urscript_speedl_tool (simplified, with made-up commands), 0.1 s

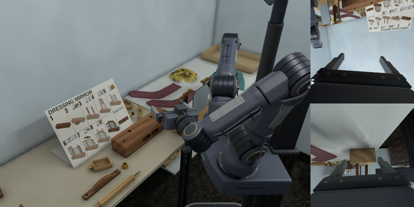R 367 929 1519, -50 58 -64, 81 3 -59, 95. L 51 555 845, -32 16 94, -95 -7 -31, 110. Base. Camera 983, 0 54 84, 100 0 0

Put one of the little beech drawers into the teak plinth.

right: speedl(in_tool([-0.078, -0.151, -0.069, -0.50, 0.20, -0.92]), a=5)
right: rq_move(84)
left: speedl(in_tool([-0.001, -0.003, -0.001, 0.00, 0.00, 0.00]), a=5)
left: rq_move(0)
set_base([0.000, 0.000, 0.00])
